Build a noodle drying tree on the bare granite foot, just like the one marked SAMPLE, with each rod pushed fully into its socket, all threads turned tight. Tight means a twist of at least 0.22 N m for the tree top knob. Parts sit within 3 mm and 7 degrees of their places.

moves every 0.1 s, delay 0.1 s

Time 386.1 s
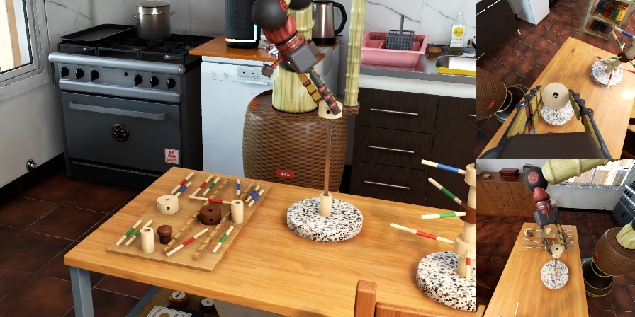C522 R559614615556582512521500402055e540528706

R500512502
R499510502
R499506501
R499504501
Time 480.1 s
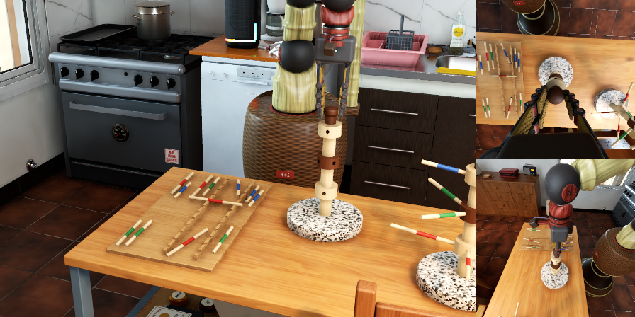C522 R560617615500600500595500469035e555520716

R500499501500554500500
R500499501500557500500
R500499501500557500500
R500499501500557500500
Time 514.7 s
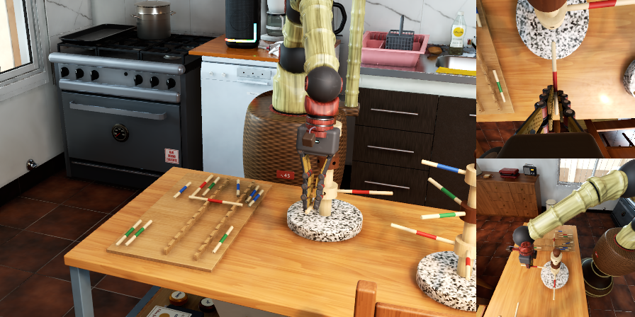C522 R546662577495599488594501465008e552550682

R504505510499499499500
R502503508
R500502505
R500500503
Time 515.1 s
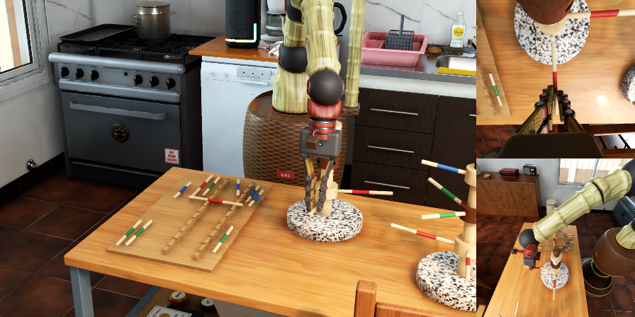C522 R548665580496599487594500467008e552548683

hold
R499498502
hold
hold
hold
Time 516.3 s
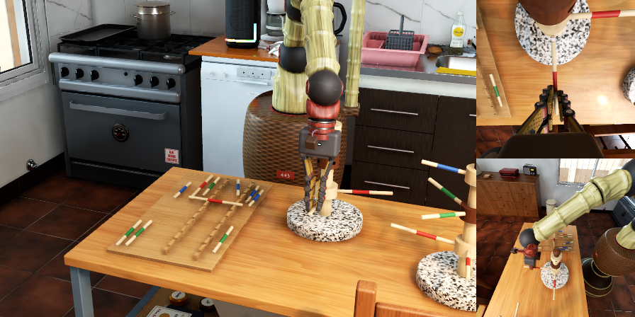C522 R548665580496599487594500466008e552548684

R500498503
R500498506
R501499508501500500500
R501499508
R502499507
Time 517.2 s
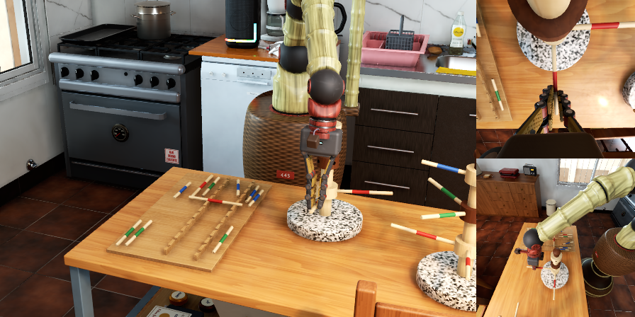C522 R549665585496599488594500466008e553546686

R502500509
R501499506
hold
hold
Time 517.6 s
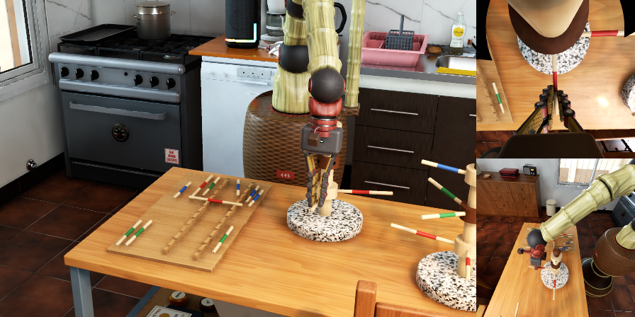C522 R550666587495599487594500466008e553544688

R500499504500500500512
hold
hold
hold
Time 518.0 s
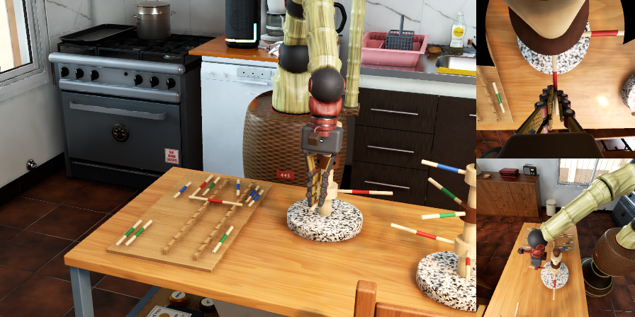C522 R550665588495599487594500466008e553544689

R500499502
hold
hold
hold
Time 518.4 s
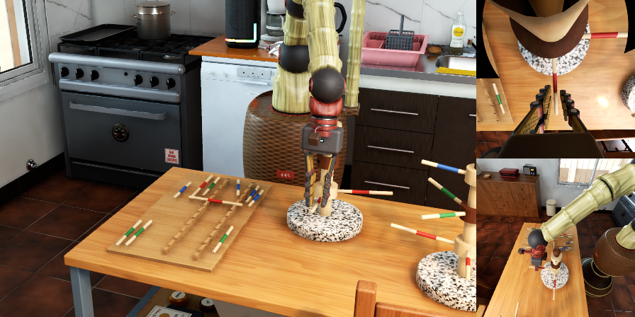C522 R550666588495599487594500466020e553544688

R499495501
R499489501
R496482502500502500500
R489477506500506499500
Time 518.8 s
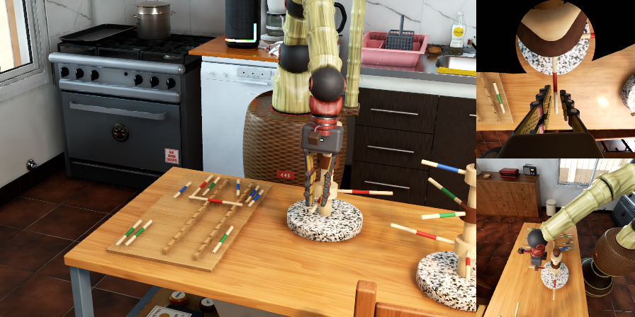C522 R550664588495599488594500466020e553543689

R480481513501511499500
R472493519501516498500
R467504523501519498500
R466506523501519498500
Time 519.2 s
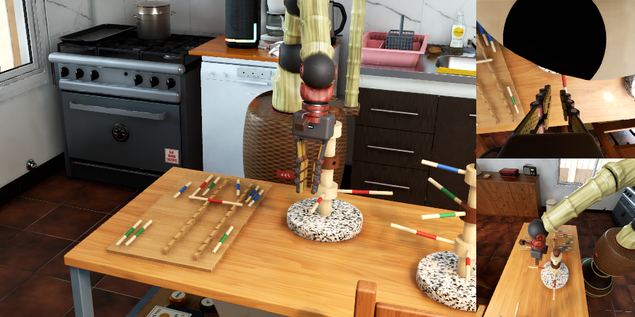C522 R543658592495599489588499453020e550539693

R467506524501519499500
R467506524501519499500
R467506524501520499500
R467506524501520499500
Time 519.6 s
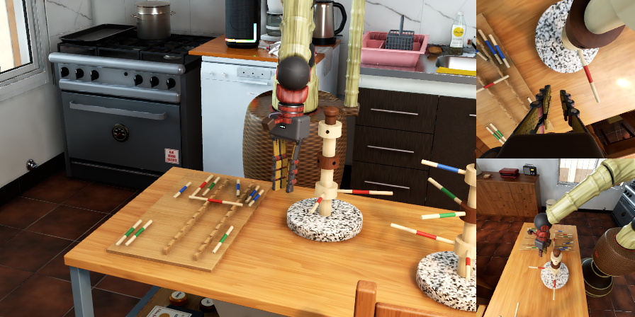C522 R529662602495600491572497430020e544537697

R467506524501519499500
R467506524501519498500
R467505524501519498500
R467506525501519499500
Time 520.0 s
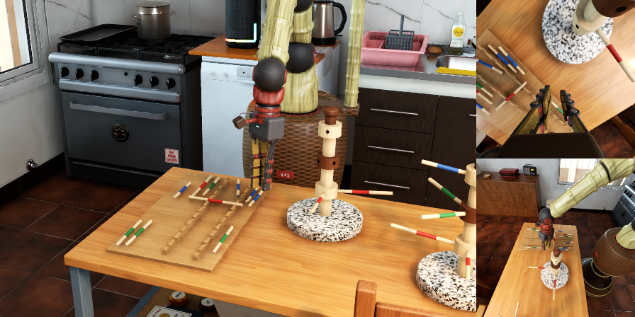C522 R516665612496600494549497413020e538535700

R467506524501519499500
R467506524501519499500
R467506523501520499500
R467506524501520499500
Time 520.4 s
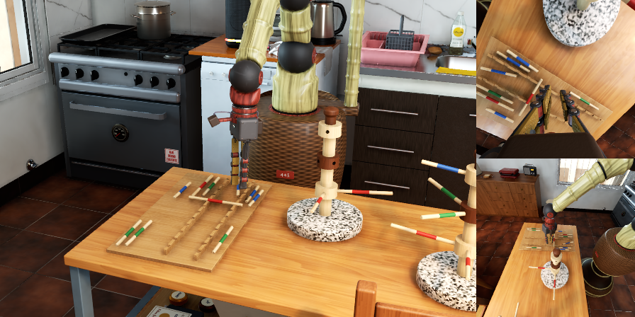C522 R504668620497600496527497404020e532535704

R468506524501519499500
R468506524501519499500
R467506524501519498500
R467506524501519498500
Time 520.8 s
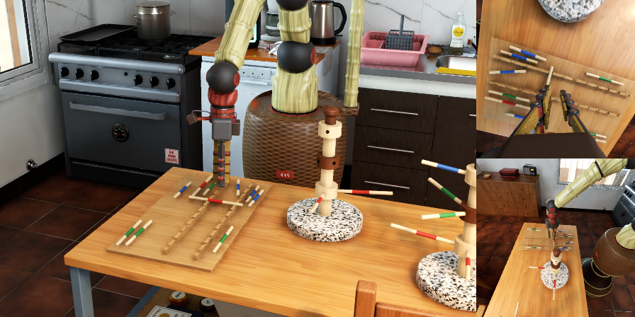C522 R489671631498600498495498400020e525535706

R470509522501518499500
R475513519501516500500
R483515513501511500500
R492512506
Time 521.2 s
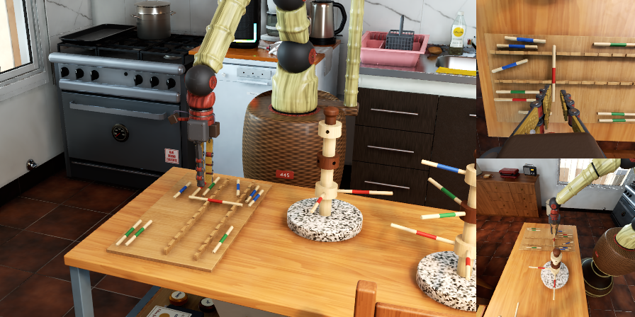C522 R477676640500600499470500405020e518537708

R499509502
R501505501
R501502501
hold
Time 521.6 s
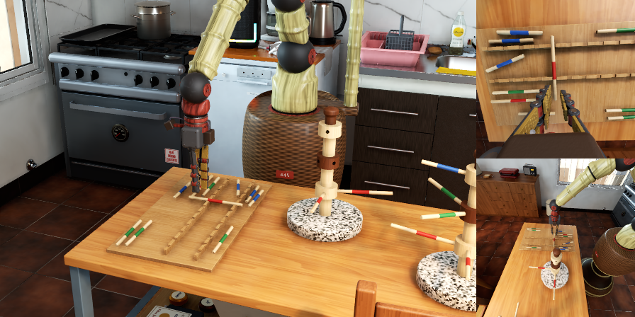C522 R474680641501600500466500406020e516540707

hold
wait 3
R502498500
R503499500
hold
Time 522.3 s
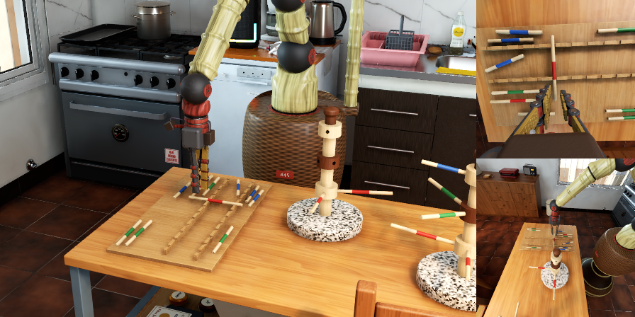C522 R475681641500600500466500406020e516540707

hold
R500498501
hold
R500502502
R500507502
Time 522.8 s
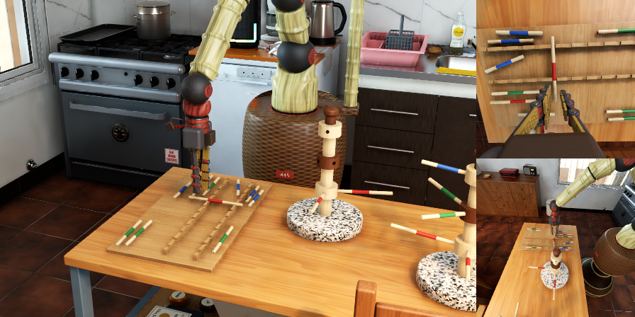C522 R475681641500600500466500406020e516540707

R501511502
R501512501
R501512501
R500510501
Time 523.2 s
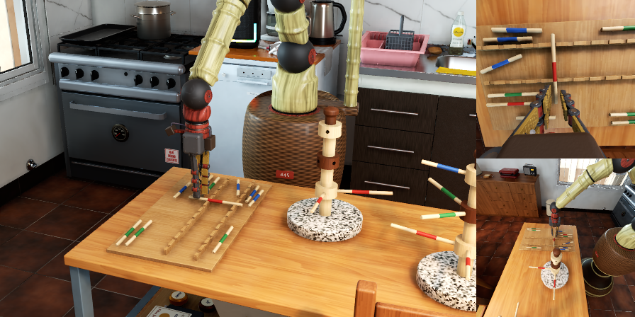C522 R475685642500600500466500406020e515542705

R500505501
hold
hold
R501498501499500500480
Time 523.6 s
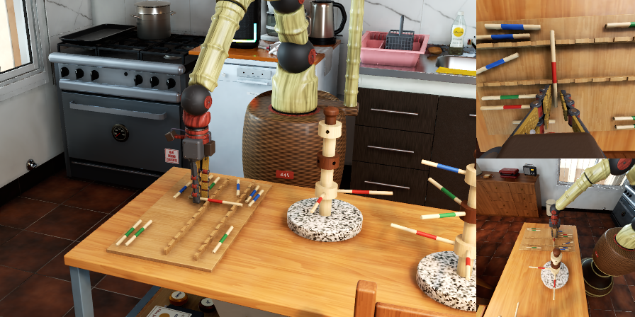C522 R475689642500600500466500406020e514544704

hold
hold
hold
hold
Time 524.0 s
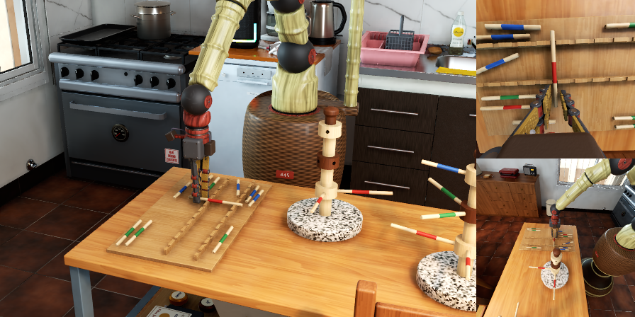C522 R475689642500600499466499406019e514544704

hold
hold
hold
R501497501
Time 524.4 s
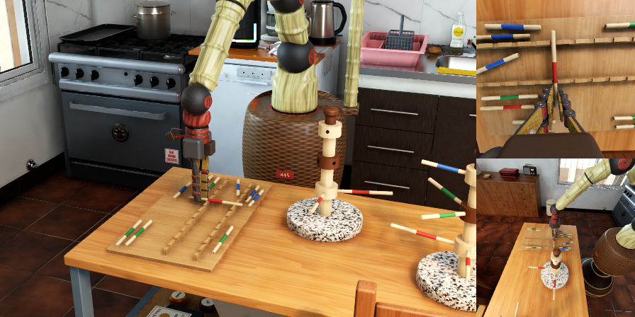C522 R475689642500600499466499406008e514544704

R501492501
R502484501
R506471499
R514463497501500501500
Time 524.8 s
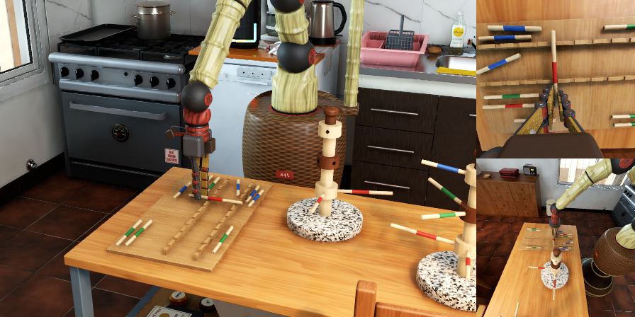C522 R475686642500600499466499406008e515542705

R529464493502500503500
R544472490502500504500
R552478488502500504500
R553478488502500504500
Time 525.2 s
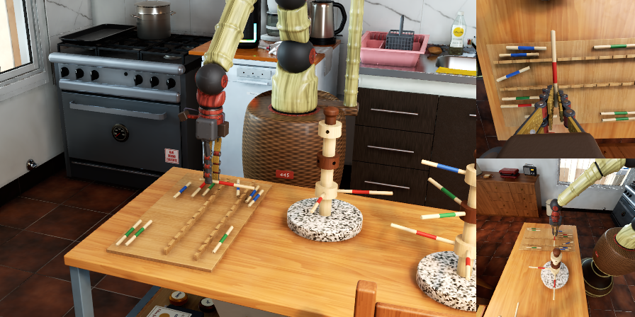C522 R486673639497600501466499406008e524534709

R552478488502500504500
R549479488501500503500
R543483490501500502500
R535487492501500502500
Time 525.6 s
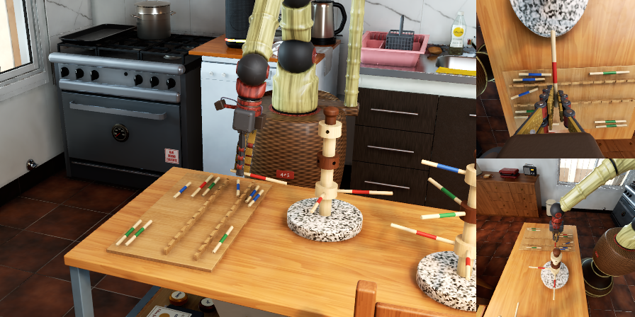C522 R505665634490599503466500406008e537530710

R525495494
R517502495
R511505498
R507504499
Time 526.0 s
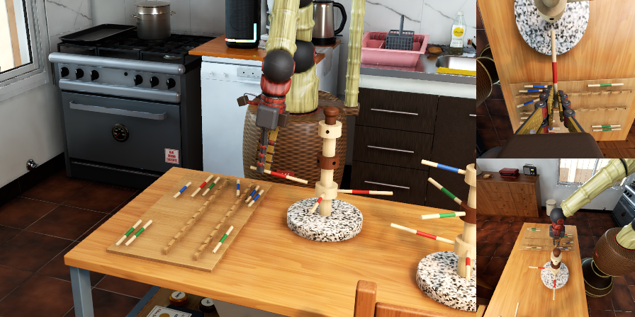C522 R519662630487599504466500406008e543529709

R504502500
R503501500
hold
hold
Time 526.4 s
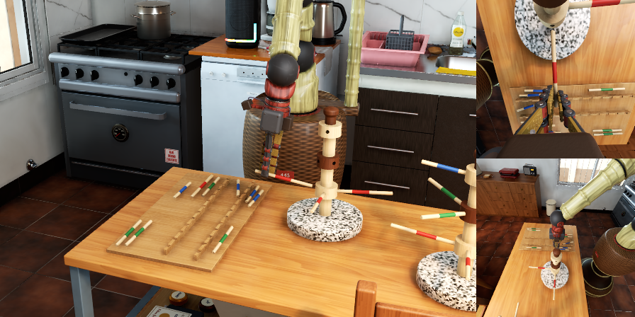C522 R521664629488599504466500406008e543530708

hold
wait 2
R498499501
hold
hold
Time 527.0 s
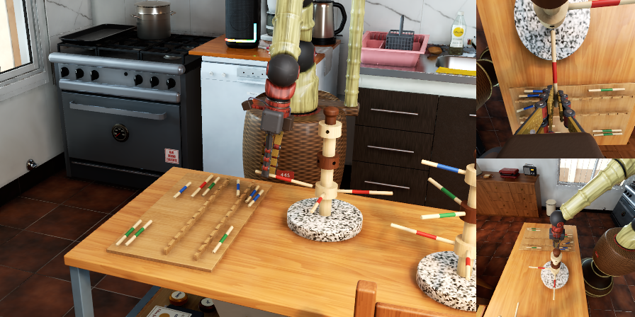C522 R521664629488599504466500406008e543530708

hold
R501498501500499501500
R504499500
R506499499
R507500499
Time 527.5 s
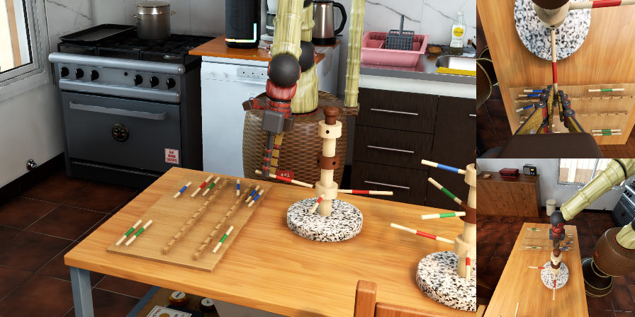C522 R522664629487599504467500406008e544530708

R508500498500500500500
R509500498
R509500498
R509500499
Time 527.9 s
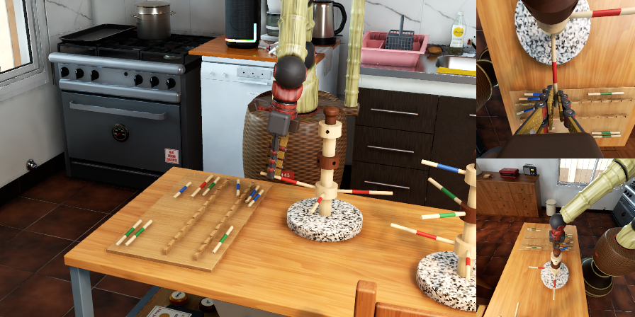C522 R525665628487599504467500406008e545531706

R505499500
hold
Re499507497
hold
